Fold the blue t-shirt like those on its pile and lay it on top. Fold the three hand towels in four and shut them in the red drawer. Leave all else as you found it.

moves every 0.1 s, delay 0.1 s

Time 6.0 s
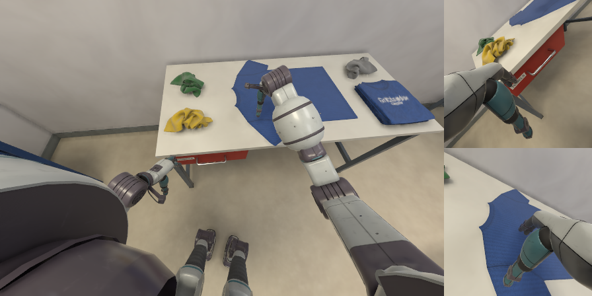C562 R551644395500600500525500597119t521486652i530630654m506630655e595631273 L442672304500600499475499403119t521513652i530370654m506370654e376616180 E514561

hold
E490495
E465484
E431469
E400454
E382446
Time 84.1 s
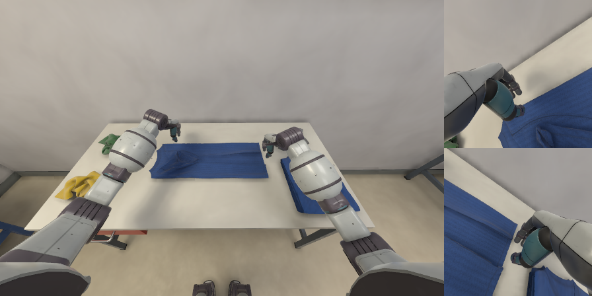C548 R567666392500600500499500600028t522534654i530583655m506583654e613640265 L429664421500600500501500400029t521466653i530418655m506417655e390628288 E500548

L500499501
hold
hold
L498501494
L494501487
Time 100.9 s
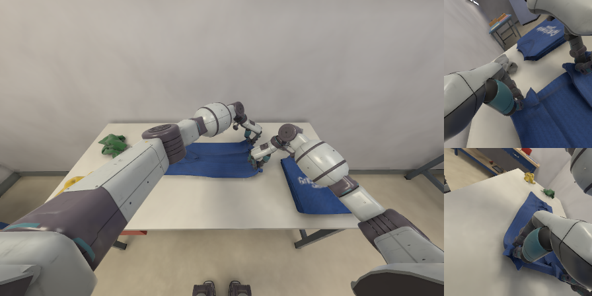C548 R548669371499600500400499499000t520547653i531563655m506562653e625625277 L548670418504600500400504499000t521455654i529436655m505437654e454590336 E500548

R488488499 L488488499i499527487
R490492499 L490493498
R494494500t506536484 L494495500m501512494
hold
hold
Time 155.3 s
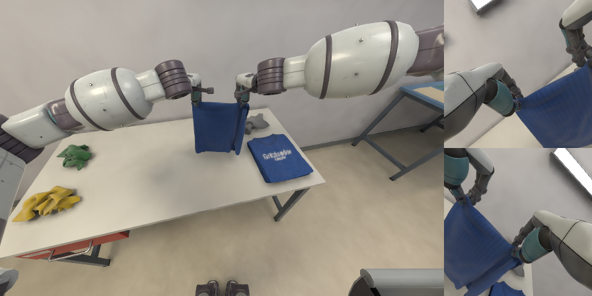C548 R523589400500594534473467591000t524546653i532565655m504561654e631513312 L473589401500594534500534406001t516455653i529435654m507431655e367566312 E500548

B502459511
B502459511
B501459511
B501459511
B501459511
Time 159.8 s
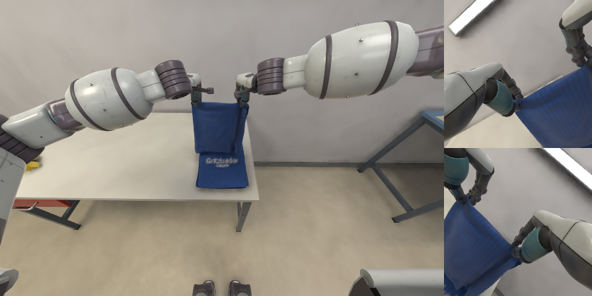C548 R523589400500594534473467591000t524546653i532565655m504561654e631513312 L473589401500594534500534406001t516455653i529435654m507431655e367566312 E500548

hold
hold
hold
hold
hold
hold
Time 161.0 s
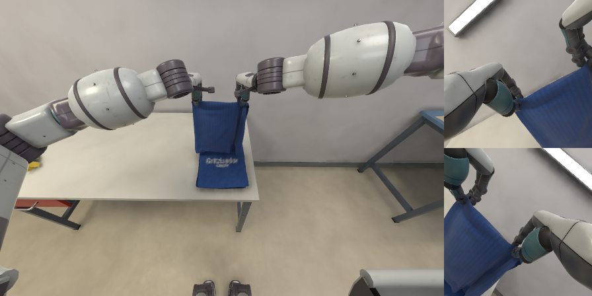C548 R523589403500594535473467590000t524546653i532565655m504561654e631514312 L474589404500594535500535406001t516455653i529435654m507431655e368566313 E500548

R505501521502499500500e497502503 L505500521502500500500
R505500521503499500500e497502503 L504501520503500500500
R504499520503500500500e497503504 L503500519503500500500
R503501519503500500500e496505505 L503501519503499500500
R504501521503500500500 L503500520503499500500
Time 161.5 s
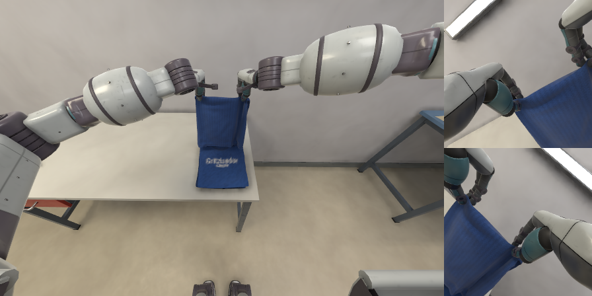C548 R526589414500592538473463589000t524546653i532565655m504561654e630515314 L476590415500592538500538408001t516455652i529435654m507431655e373567316 E500548

R504501522503499500500 L504501521503500500500
R504504522503499500500 L504504522504500500500e508502506
R504505523504500500500 L503505523505500500500
R503505520505500500500 L502505519505500500500
R502508512505499500500e499512503 L502508511504500500500
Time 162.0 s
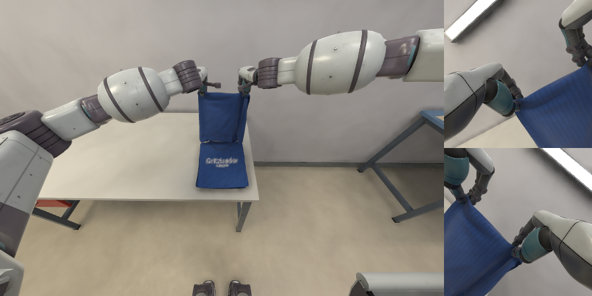C548 R528591426500590543472458587000t524546653i532565655m504561654e627519317 L478591427499590544500544410001t516455652i529435654m507431655e378569320 E500548

R501512500506499501500e504514500 L500512499505499499500
R500514489506500500500e508519498 L500513489506500499500
R500515482505500500500e510520496 L500515482506500500500
R500509481505500500500e510515494 L500509481505500500500
R500507480504500500500e510512493 L500507480504500500500
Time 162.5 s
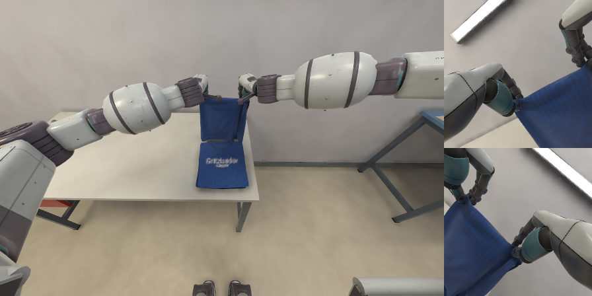C548 R528597424500586552472450582000t524546653i532565656m504561654e630528317 L478597424500585552501552415001t516455652i529435654m507431655e377575317 E500548

R500511478503500500500e509512494 L499509479503500500500
R501508479504500500500e509511494 L500508479503500500500
R500507479504500500500e509510494 L500507479504500500500
R500509479503500500500e508511494 L499509479504500501500
R500509481503500500500e507511494 L499509480503500501500
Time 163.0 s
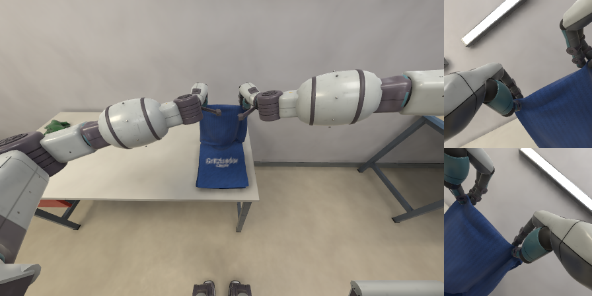C548 R528601412500582558472445578000t524546653i532565656m504561654e635533313 L478601413500581558501558419001t516455652i529435654m507431655e373579312 E500548

R500509481504500500500e506511495 L500508481503500500500
R500511481503499500500 L500511481503500500500
R500510485502500500500 L500510485502500500500
R500505490502500500500 L500504490502500500500
L500503495
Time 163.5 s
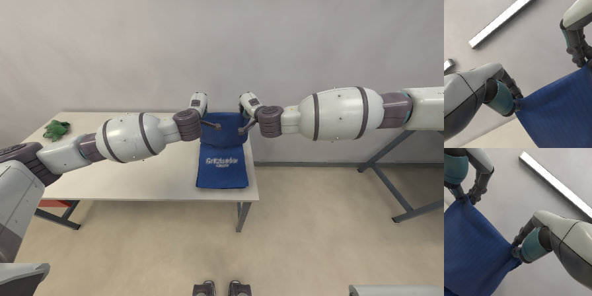C548 R528605403499578562472440575000t524546653i532565656m504561654e638540311 L478605404500578562501562422001t516455652i529435654m507431655e370584307 E500548

hold
R500500500
hold
hold
hold
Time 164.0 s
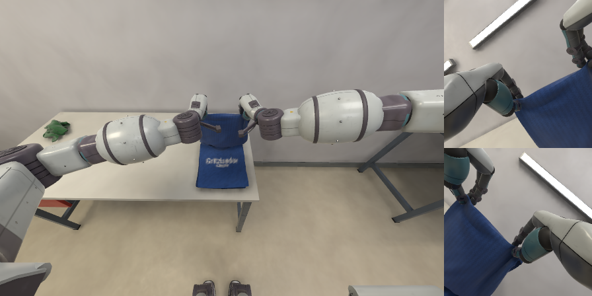C548 R528606403499578562472440575000t524546653i532565656m504561654e638541310 L478606403500578563501563422001t516455652i529435654m507431655e370585306 E500548

L499500499
R499499500 L498500499
hold
hold
hold
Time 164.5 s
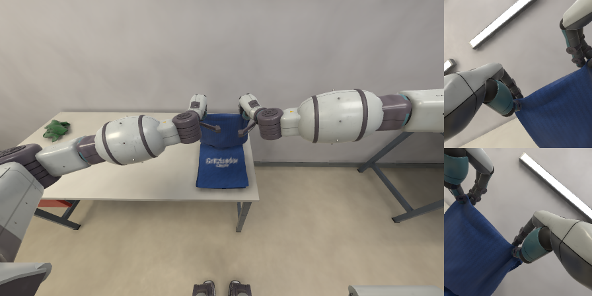C548 R528606403499578562472440575000t524546653i532565656m504561654e638541311 L478606403500578563501563422001t516455652i529435654m507431655e369585306 E500548

hold
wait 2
R500504495501500500500 L500503496501500500500e499499499
R500508490 L500507491
R500513485502500499500 L499513485501500500500
R500516481e502511498 L499516481502500500500
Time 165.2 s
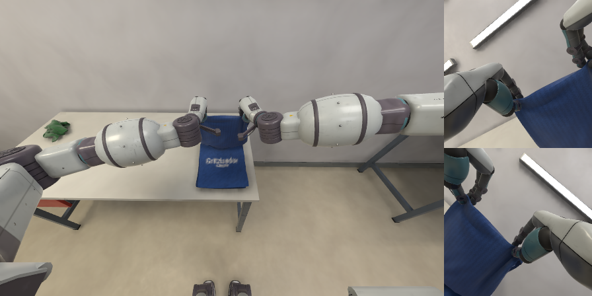C548 R528608400499578563472439574000t524546653i532565656m504561654e638542310 L478608400500577563501563423001t516455652i529435654m507431655e369585305 E500548

R500519479502500500500e502512498 L499518479502500500500
R500518480502500500500e502513498 L499517480502500500500
R500519480502500500500e501515498 L500519480502500500500
R500519481502500500500e501515498 L500519481502499500500t510464485
R500519481502500500500e501515497 L500519481502500500500
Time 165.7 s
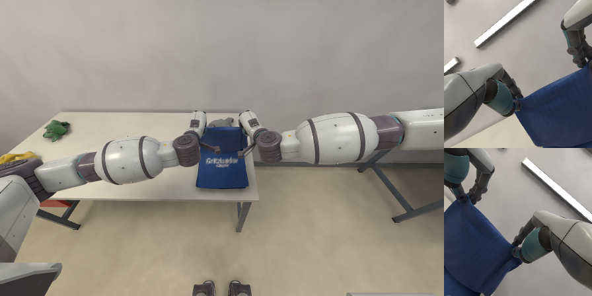C548 R527618389499575566472437572000t524546653i532565656m504561654e640549309 L477618390500575566501566425001t516455652i529435654m507431655e366591300 E500548

R500520481502500500500e500516497 L500520480502500500500
R500520481e500516498 L499519481i499523489
R500520481501500500500e500516498 L499520481501500501500m500515493
R500520481502500500500e499516498 L500520482502500501500
R500519481e498515498 L500519482
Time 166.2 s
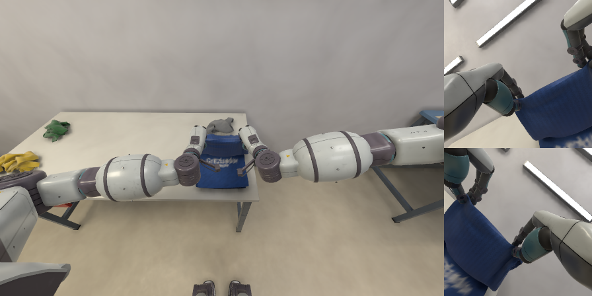C548 R527629379499573568472435570000t524546653i532565656m504561654e640558308 L477629379499573568500568427001t516454653i532436654m506430656e365597294 E500548

R500521482502500499500e498516499 L500521481501500500500i497523489
R500521482e498517499 L499521481502500500500
R500520482502500500500e498517498 L499520482
R500520482e497517498 L500520483501500500500t510463484
R500521482501500500500e497517498 L500521483501500500500
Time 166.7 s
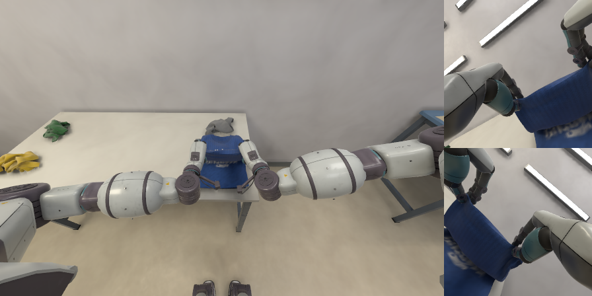C548 R527640369499571570472432568000t524546653i532565656m504561654e639567307 L477639369499571570500570429001t516454653i530435655m505431656e365603288 E500548

R500522482501500500500e496517498 L500521482501500500500
R500521483502500500500 L499521482501500500500
R500520483e500522491 L499520483502500500500e502509492
R500522482501500500500e502527486 L500522483
R500521483e501524488 L500521484501500500500
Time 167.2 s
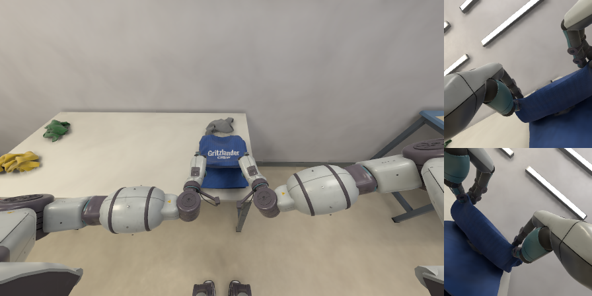C548 R527651360500570572472431567000t524546653i532565656m504561654e638577305 L477651360499569572500572431001t516454653i530435655m505431656e365609283 E500548

R500521483502499500500e498519493 L500521483501500500500
R500522483e496517496 L500522483
R500522484501500500500e495516496 L499522484501499500500
R500521485501500500500e494516496 L499521485
R500517487e495513497 L501517487501500500500
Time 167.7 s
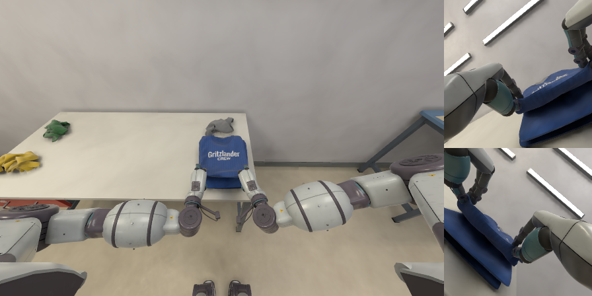C548 R527662351499568574472429565000t524546653i532565656m504561654e636588301 L477662351499568574501574432001t516454653i530435655m505431656e367614278 E500548

R500513490e496510498 L501513490
R500506495 L500506496
R500502498500500500500 L499502499
hold
hold
hold
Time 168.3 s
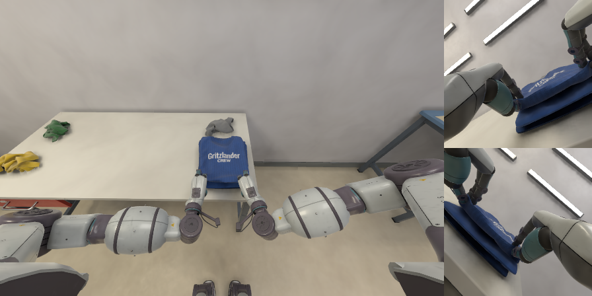C548 R527667347499567574472429565000t524546653i532565656m504561654e635592300 L477667348499567574501574433001t516454653i530435655m505431656e367617276 E500548

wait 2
R500501498 L500501498
R500503496501500500500 L500503496501500500500
R500504494 L499504494
R500505492502500500500e501510492 L499504492502500500500
R499505491e502513488 L499505491502500500500
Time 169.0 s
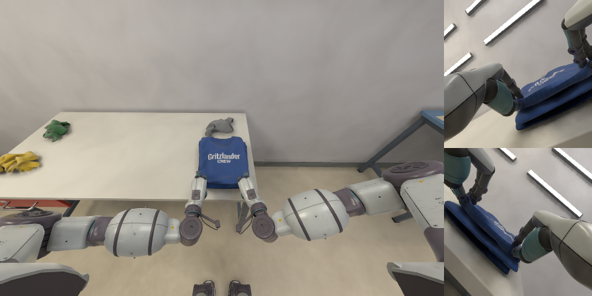C548 R527668346499567575472428564000t524546653i532565656m504561654e634593299 L477668346499566575501575434001t516454653i530435655m505431656e367618275 E500548

R500506491501500500500e502513488 L499506491
R500504493502500500500e501509492 L499505493501500500500
R500504495 L499504495
L500502498501500500500
R500501499
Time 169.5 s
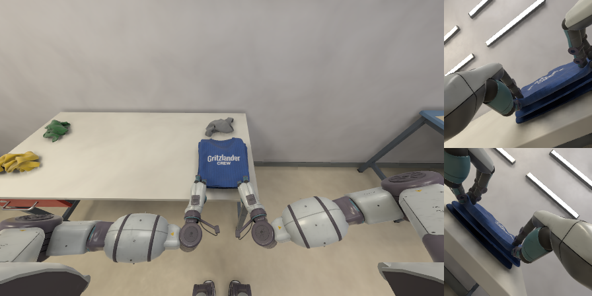C548 R527670342499564576473426562000t524546653i532566656m504561654e635599295 L476670343499565576501576435001t516454653i530435655m505431656e368619273 E500548

hold
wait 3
Rt502533485i497477489m503492495 Lt509467486i499520490m501513493
Rt500516493i498492495m501503498 L499499500t507484494i500506496m501503496
Rt498495499i499509499m501514500 Lt506504500i499489500m501492499
R500499500t497487500i499517500m500514500 L500499500t505512501i499483501m501488499
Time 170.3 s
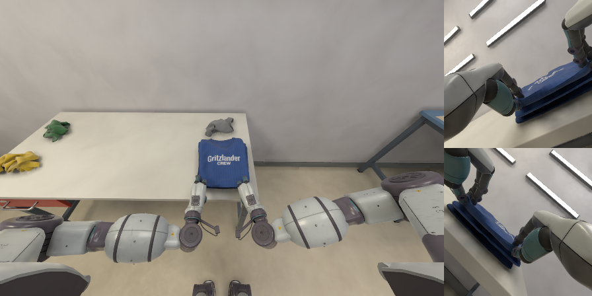C548 R527671342499565576473426562000t524547653i531567656m505563654e635599294 L476670343499564576501576436001t517454652i532435654m505430655e368619273 E500548

Rt497485501i499514499m501518501 Lt504514501i499484500m500488500
Rm501511501 Lm500493500
Rt500497501i500501500m500505501 Lt500503500i499498499m500499500
Ri500499500 Li500501500
Rm500499500 Lt500499500
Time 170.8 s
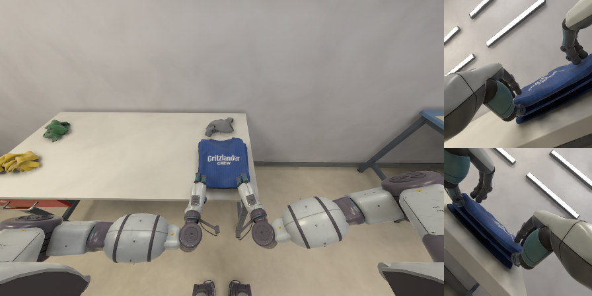C548 R527670342499565576472426562029t521533653i530583655m506583655e635599294 L476670343499564577501577436030t522467653i530417654m506417654e368619273 E500548

Rt500501500
R500499500
L500499500
hold
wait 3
R500500496 L500501496
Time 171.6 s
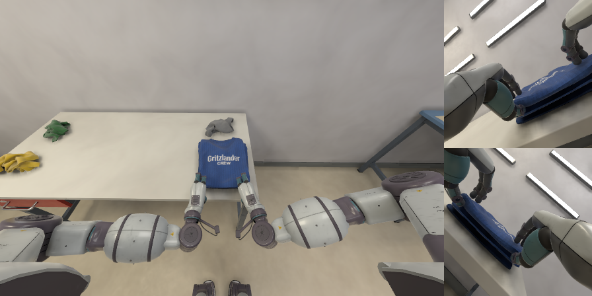C548 R527670342499565576472426562028t521534654i530582654m506582655e635599294 L476670343499564577501577436028t522466653i530418654m506418654e368619273 E500548

R500501491 L500501491
R500502486 L500501486
R500501483e500504497 L500500483
R500500482499500500500 L500500482499500500500
R499498483497500500500 L500498483498500500500e498500496
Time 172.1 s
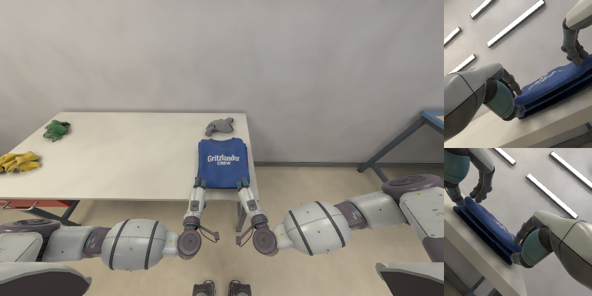C548 R527670336499565576472427562028t521534654i530582654m506582655e635600293 L476670336499565576501576435028t522466653i530418654m506418654e367620270 E500548

R499497483496500500500e507505488 L500497483497500500500e497498497
R500495484496500499500e510507482 L500495483496500500500
R500495485497500500500e508505485 L500496486496500500500
R500495490498500500500 L500496490
R500497496 L500497496499500500500
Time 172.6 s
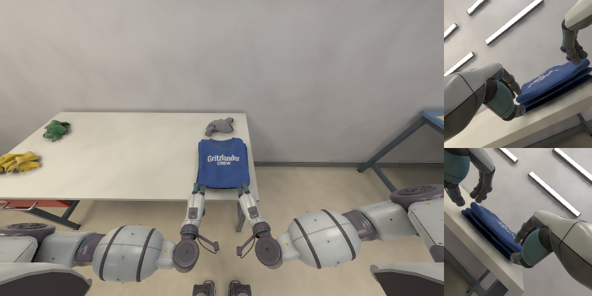C548 R526668327499569572472431567028t521534654i530582654m506582655e639603287 L476668328500569572501572431028t522466653i530418654m506418654e365620268 E500548

hold
R500501500
hold
hold
hold
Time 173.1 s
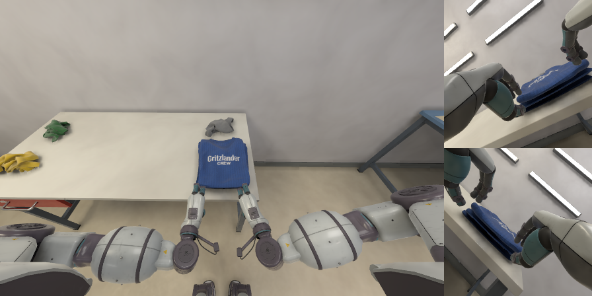C548 R526668326500570572472431567028t521534654i530582654m506582655e639603286 L476668327500570572501572430028t522466653i530418654m506418654e365620267 E500548

R503493503498500501500 L497493503498501500500
R506485506495501501500 L493486507495503501500
R510477511492502501500e515475500 L490478512492505501500
R512474514489502501500e518468501 L488474514490507501500
R513472518488502501500e520464499 L488472517489507500500
